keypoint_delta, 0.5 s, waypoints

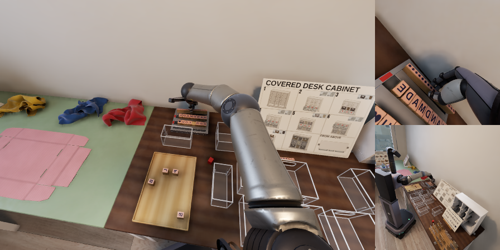R 21 568 602, 5 100 -6, 17 5 98, 5, tips 12 29 104, 20 46 105, 5 47 105, -8 36 47. Base. Head -20 49. Camera 612, 0 76 65, 100 0 0

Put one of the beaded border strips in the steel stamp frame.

R510512491485502519483500508t503513495i498493498m499494497r500500500 B500500500 E501500
